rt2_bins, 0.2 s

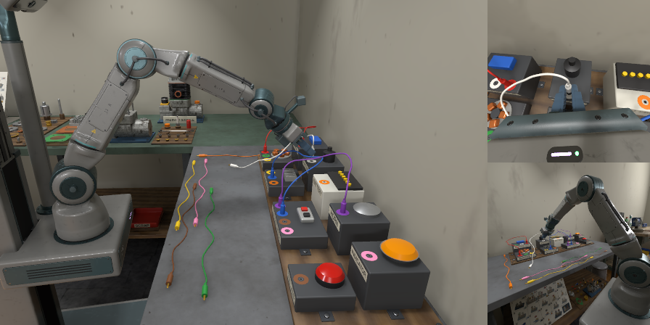R 755 0 134, 71 4 -70, 6 -100 1, 10. Camera 366 -942 495, 17 91 -37, 98 -19 0

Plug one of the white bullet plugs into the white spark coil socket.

0 128 128 123 128 128 128 254
